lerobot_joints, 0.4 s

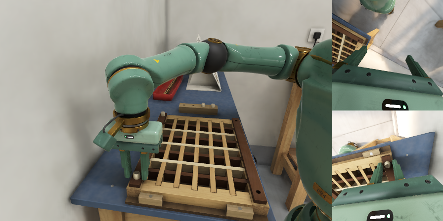R joints 114 1 -101 48 -110 106 -59, 648 -35 48, 0 0 -100, 94 -34 0, 28. L joints 130 52 -71 127 -107 140 -150, 356 206 221, 0 0 -100, 0 100 0, 110. Torso joints 195. Base. Camera 644 323 361, -16 -89 -42, -98 17 0
{"right_j1.pos": 113.7, "right_j2.pos": 1.2, "right_j3.pos": -101.4, "right_j4.pos": 47.6, "right_j5.pos": -109.8, "right_j6.pos": 106.0, "right_j7.pos": -58.6, "right_grip.pos": 25, "left_j1.pos": 129.6, "left_j2.pos": 51.8, "left_j3.pos": -71.1, "left_j4.pos": 127.1, "left_j5.pos": -107.1, "left_j6.pos": 140.0, "left_j7.pos": -149.5, "left_grip.pos": 100, "t1.pos": 194.5, "forward.pos": 0.0, "left.pos": 0.0, "turn_left.pos": 0.0}

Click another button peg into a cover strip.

{"right_j1.pos": 114.8, "right_j2.pos": 1.6, "right_j3.pos": -101.4, "right_j4.pos": 48.4, "right_j5.pos": -109.5, "right_j6.pos": 106.9, "right_j7.pos": -58.7, "right_grip.pos": 25, "left_j1.pos": 129.6, "left_j2.pos": 51.8, "left_j3.pos": -71.1, "left_j4.pos": 127.1, "left_j5.pos": -107.1, "left_j6.pos": 140.0, "left_j7.pos": -149.5, "left_grip.pos": 100, "t1.pos": 194.5, "forward.pos": 0.2, "left.pos": 0.1, "turn_left.pos": 0.0}
